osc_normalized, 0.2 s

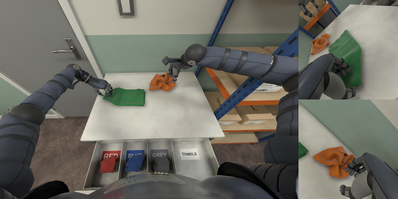R 573 -183 972, 0 0 -100, 100 8 0, 33, tips 15 23 124, 21 71 125, 4 71 125, -13 71 122, -28 73 109. L 602 257 829, -1 -7 -100, 13 99 -7, 37, tips 15 -21 124, 21 -73 126, 4 -73 125, -12 -73 121, -27 -75 109. Base. Head -5 52. Camera 125 -7 1356, 61 -5 -79, -9 -100 0

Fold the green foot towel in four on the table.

[0.022, 0.093, -0.032, 0.000, 0.000, 0.000, 0.24, 0.001, -0.013, 0.000, 0.000, 0.011, 0.001, 0.000, 0.013, 0.000, 0.000, 0.011, 0.000, 0.002, 0.011, 0.000, 0.002, 0.007, 0.061, 0.014, -0.001, 0.028, 0.23, 0.000, 0.000, 0.000, 0.000, 0.000, 0.000, 0.000, 0.000, 0.000, 0.000, 0.000, 0.000, 0.000, 0.000, 0.000, 0.000, 0.000, 0.000, 0.000, 0.000]
